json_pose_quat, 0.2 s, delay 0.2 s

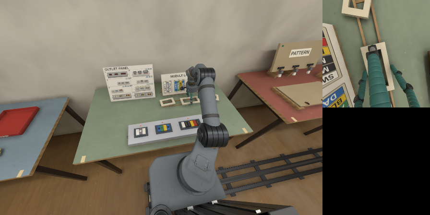R 647 -254 27, 0 -26 -97, -86 -49 13, 95. Base. Camera 15 156 762, 62 -11 -78, -17 -99 0
{"arm": {"position": [0.647, -0.254, 0.027], "rotation": [0.113, 0.859, -0.494, 0.068], "gripper": 0.095}, "base": [0.000, 0.000, 0.000]}

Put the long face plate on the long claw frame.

{"arm": {"position": [0.630, -0.248, 0.079], "gripper": 0.090}}
